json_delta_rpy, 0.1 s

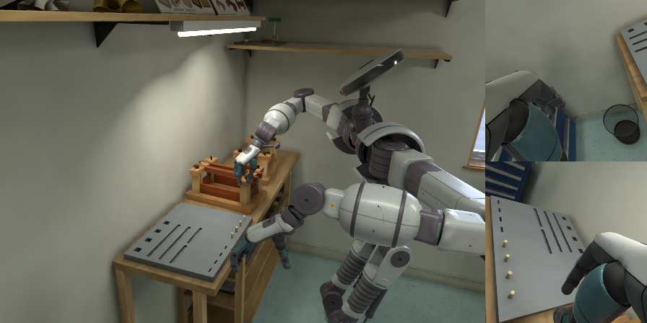R 510 -226 195, 5 3 -100, 87 49 5, 10, tips 22 37 153, 24 80 155, 9 55 93. L 478 496 266, 0 0 -100, -100 0 0, 119, tips 22 14 152, 30 -130 154, 6 -130 154. Base. Camera 563 1358 920, -2 -93 -37, -100 2 2

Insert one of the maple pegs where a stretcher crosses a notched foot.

{"right": {"position": {"x": -0.8, "y": 11.9, "z": -15.7}, "rotation": {"roll": -0.2, "pitch": 0.0, "yaw": -2.9}, "grip": 0.08}}
